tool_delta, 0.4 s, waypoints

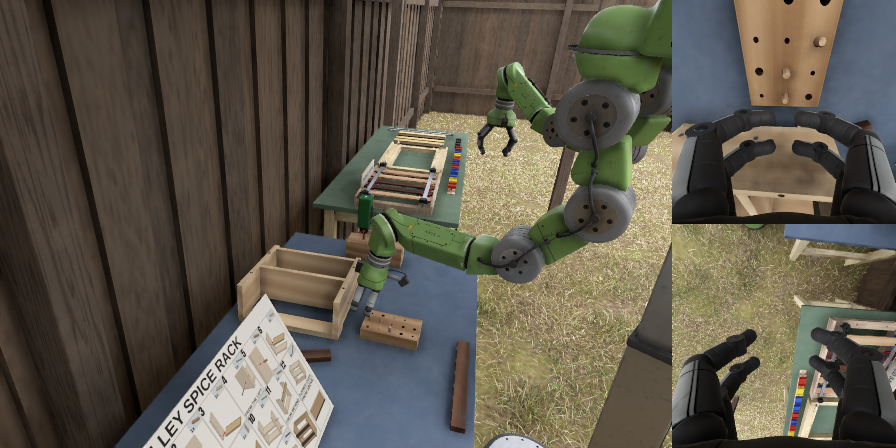R 572 446 1559, -3 100 5, -98 -4 18, 60, tips 19 -38 146, 18 38 147, -18 38 146, -18 -38 147. L 91 723 993, -20 98 6, -30 0 -95, 18, tips 18 17 131, 18 -17 130, -18 -16 130, -18 17 130. Base. Camera 790, 1 43 90, 100 -3 0

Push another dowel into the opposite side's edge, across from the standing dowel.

R500500500500500500499t500500500i500500500m500500500r500500500 L509501528500500500501t500500501i500500500m500500500r500500500 B500500500
